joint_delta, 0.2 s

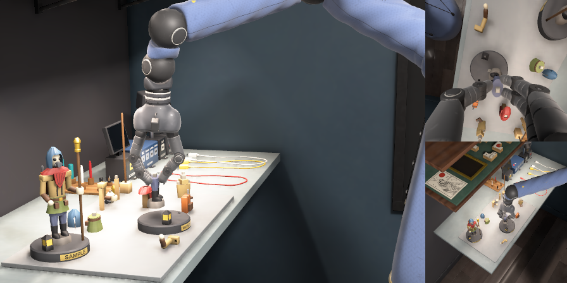R joints 117 19 -115 97 -70 20 136, 806 -30 138, 7 1 -100, 86 50 6, 13, tips 0 -17 175, 15 16 177, -15 20 178. Torso joints 579. Base. Camera -194 1239 548, 54 -82 -20, -84 -55 -2

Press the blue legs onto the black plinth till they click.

R493515514529495486632488t500537478i500472486m500467484 B500500500
